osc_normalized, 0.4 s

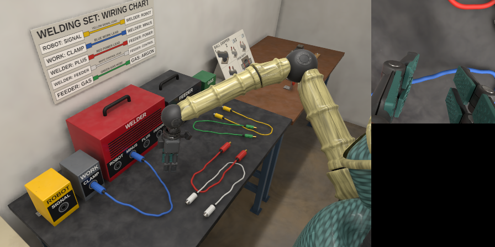R 728 -61 118, 7 7 -99, -76 65 0, 47. Base. Camera 147 524 932, 52 -61 -60, -76 -64 0

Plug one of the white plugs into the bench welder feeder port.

[-0.542, -0.055, -0.091, -0.020, 0.014, 0.751, 0.17, 0.000, 0.000, 0.000]
